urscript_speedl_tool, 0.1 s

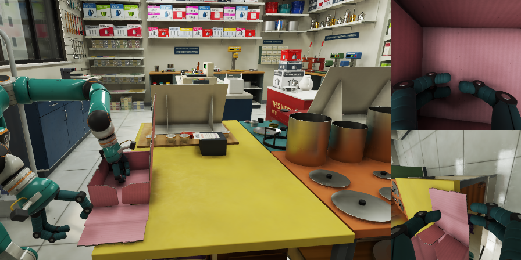R -281 390 511, 62 78 10, -77 62 -10, 48, tips 0 -33 129, 12 32 131, -12 32 130. L -256 433 831, 25 96 11, 13 8 -99, 12, tips 0 13 125, 12 -16 130, -12 -15 126. Base. Camera 1254, 0 29 96, 100 0 0

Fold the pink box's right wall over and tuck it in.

speedl(in_tool([0.000, 0.000, 0.000, 0.00, 0.00, 0.00]), a=5) # right
rq_move(159) # right
set_thumb([0.000, 0.000, 0.000]) # right
set_index([0.000, 0.000, 0.000]) # right
set_middle([0.000, 0.000, 0.000]) # right
speedl(in_tool([0.001, -0.006, 0.011, 0.00, 0.00, 0.00]), a=5) # left
rq_move(220) # left
set_thumb([0.000, 0.000, 0.000]) # left
set_index([0.000, 0.000, 0.000]) # left
set_middle([0.000, 0.000, 0.000]) # left
set_base([0.000, 0.000, 0.00])
